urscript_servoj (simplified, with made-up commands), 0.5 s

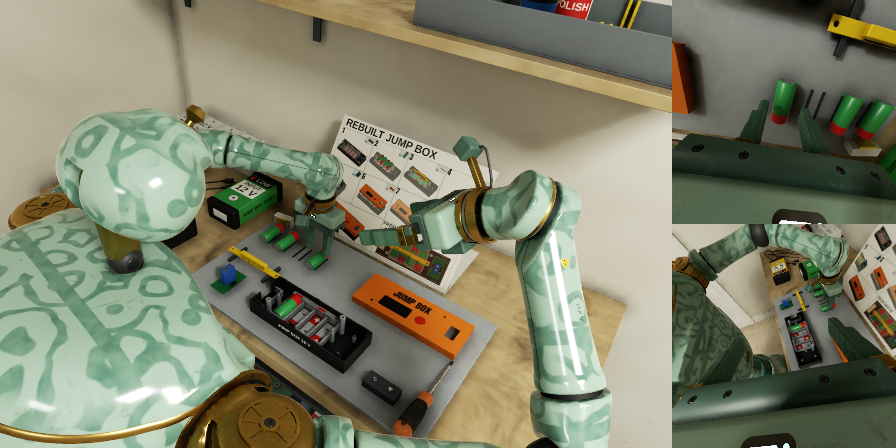R joints 85 50 -35 110 -85 100 -49, 417 -136 384, -5 84 -53, 100 0 -9, 110. L joints 99 28 -99 80 121 -98 87, 567 162 63, 0 1 -100, -10 100 1, 40. Torso joints 284. Base. Camera -56 -440 804, 59 52 -61, 69 -72 5
right: servoj([1.4850, 0.8678, -0.6118, 1.9162, -1.4818, 1.7428, -0.8605])
right: rq_move(0)
left: servoj([1.7313, 0.4956, -1.7278, 1.3991, 2.1088, -1.7064, 1.5225])
left: rq_move(162)
set_torso([0.284])
set_base([0.000, 0.000, 0.0000])

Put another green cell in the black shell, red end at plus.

left: servoj([1.7090, 0.4860, -1.7304, 1.3857, 2.0860, -1.6863, 1.5222])
